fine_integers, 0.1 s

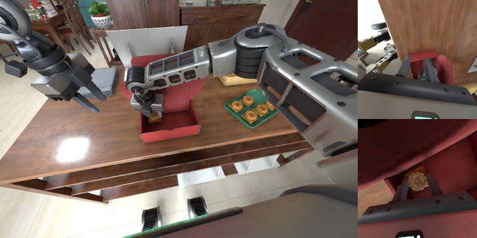R 481 20 51, 26 -8 -96, -27 -96 0, 47. L 421 168 197, 8 -17 -98, 92 -36 14, 34. Base. Head -12 50. Camera 115 -15 440, 63 -13 -77, -20 -98 0
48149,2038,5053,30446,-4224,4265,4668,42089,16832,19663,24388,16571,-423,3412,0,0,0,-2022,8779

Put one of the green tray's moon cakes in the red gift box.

48233,1924,3625,30448,-4241,4300,4095,42083,16839,19621,24384,16571,-434,3412,0,-7,-2,-2002,8775
